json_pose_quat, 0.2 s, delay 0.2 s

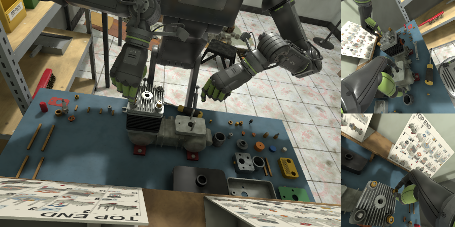R 465 -183 227, 0 0 -100, 98 -20 0, 1, tips 14 36 124, 16 58 126, 6 45 63, -10 43 56, -22 42 51. L 371 73 182, 0 0 -100, -31 95 0, 39, tips 15 -10 124, 15 -84 125, 7 -43 74, -10 -40 66, -21 -39 60. Base. Camera 892 -154 662, -66 13 -74, -1 98 18
{"right": {"position": [0.465, -0.183, 0.227], "rotation": [0.001, -0.774, -0.633, -0.002], "gripper": 0.001, "thumb": [0.014, 0.036, 0.124], "index": [0.016, 0.058, 0.126], "middle": [0.006, 0.045, 0.063], "ring": [-0.010, 0.043, 0.056], "little": [-0.022, 0.042, 0.051]}, "left": {"position": [0.371, 0.073, 0.182], "rotation": [0.002, 0.158, -0.987, -0.001], "gripper": 0.039, "thumb": [0.015, -0.010, 0.124], "index": [0.015, -0.084, 0.125], "middle": [0.007, -0.043, 0.074], "ring": [-0.010, -0.040, 0.066], "little": [-0.021, -0.039, 0.060]}, "base": [0.000, 0.000, 0.000]}

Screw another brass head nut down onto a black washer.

{"right": {"position": [0.464, -0.182, 0.228], "rotation": [-0.001, -0.777, -0.630, 0.001], "thumb": [0.019, 0.053, 0.118], "index": [0.019, 0.040, 0.119], "ring": [-0.010, 0.042, 0.056], "little": [-0.021, 0.041, 0.052]}, "left": {"rotation": [0.002, 0.158, -0.987, 0.000], "thumb": [0.015, -0.009, 0.125], "ring": [-0.010, -0.040, 0.065]}}
